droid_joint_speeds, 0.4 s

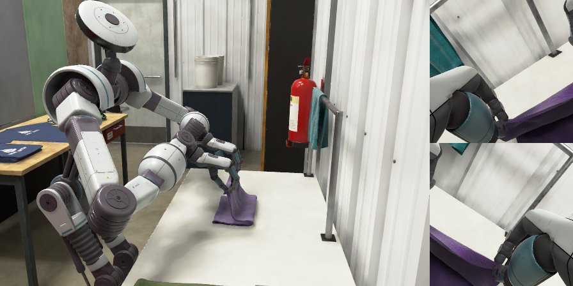R joints 63 45 -66 136 5 -89 72, 586 -78 941, 29 1 -96, 96 2 29, 0, tips 23 51 151, 29 73 154, 6 70 153. L joints 68 51 -71 138 7 -88 78, 584 117 941, 29 1 -96, -96 -2 -29, 0, tips 21 -54 151, 28 -72 154, 5 -66 152. Torso joints 489. Base. Camera 739 -1475 1502, -14 96 -26, 99 15 0

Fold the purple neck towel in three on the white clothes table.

[0.20, -0.05, 0.09, -0.12, 0.21, -0.01, -0.09, 1.00, 0.000, 0.000, 0.000, 0.000, 0.000, 0.000, 0.000, 0.000, 0.000, 0.19, -0.05, 0.11, -0.11, 0.23, 0.00, -0.12, 1.00, 0.000, 0.000, 0.000, 0.000, 0.000, 0.000, 0.000, 0.000, 0.000, 0.002, 0.000, 0.000, 0.000]
